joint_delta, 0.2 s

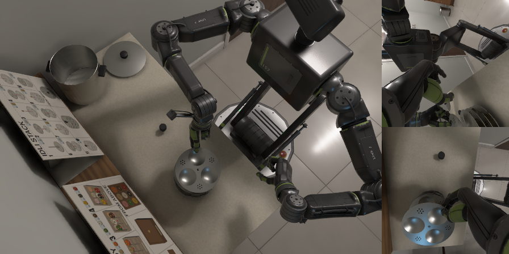R joints 93 23 -89 103 -93 84 23, 471 3 169, 43 59 -69, -36 -59 -72, 0, tips 16 46 123, 23 59 124, 6 58 124, -10 43 56, -22 42 51. L joints 64 67 -59 106 138 -96 -141, 341 212 200, 14 -69 -71, 98 20 -1, 31, tips 15 -15 124, 14 -78 126, 6 -44 74, -10 -40 66, -21 -39 59. Torso joints 418. Base. Camera 761 267 1349, -26 -27 -93, -76 65 2

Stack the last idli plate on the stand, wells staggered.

R494506497504493494498500t499515493i499493497m500491496r500500500l501499501 L500500500500500500500501t500500500i500500500m500500500r500500500l500500500 B500500500
